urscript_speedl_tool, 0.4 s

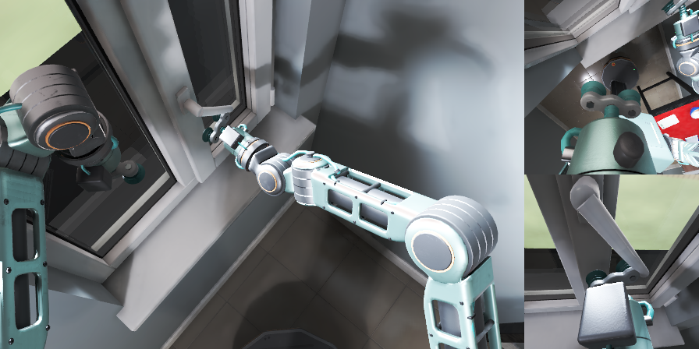R -112 781 424, -73 12 68, 61 -33 72, 40. L -215 567 221, 0 100 0, 100 0 8, 40. Camera 2071, -1 93 36, 100 1 0

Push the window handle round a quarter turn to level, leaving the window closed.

speedl(in_tool([0.070, 0.076, 0.000, 0.00, 0.01, -0.01]), a=5) # right
rq_move(0) # right
speedl(in_tool([-0.003, -0.003, 0.000, 0.00, 0.00, -0.01]), a=5) # left
rq_move(0) # left
